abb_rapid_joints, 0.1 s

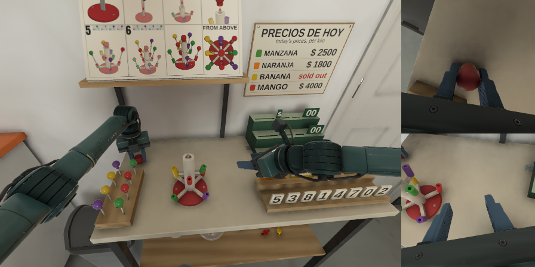R joints 105 67 -120 130 -139 36 58, 475 -184 136, 66 39 -64, 51 -86 0, 52. L joints 66 11 -45 40 -135 95 32, 627 201 20, 0 0 -100, 26 -97 0, 30. Torso joints 374. Base. Head -5 35. Camera 117 -7 499, 81 -7 -58, -8 -100 0
T_ROB_R: MoveAbsJ [105.0,67.4,-120.1,129.8,-138.5,36.0,57.9], vmax, fine, tool0;
T_ROB_R: g_MoveTo 51.6;
T_ROB_L: MoveAbsJ [66.2,11.2,-44.6,39.8,-135.4,94.7,32.2], vmax, fine, tool0;
T_ROB_L: g_MoveTo 30.5;
Set_torso [374.0];
Set_base [0.0,0.0,0.0];
Set_head [-4.7,35.2];

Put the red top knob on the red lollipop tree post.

T_ROB_L: MoveAbsJ [62.8,12.8,-43.4,52.8,-135.7,101.1,47.0], vmax, fine, tool0;
T_ROB_L: g_MoveTo 24.5;
Set_base [-0.1,-0.1,0.0];
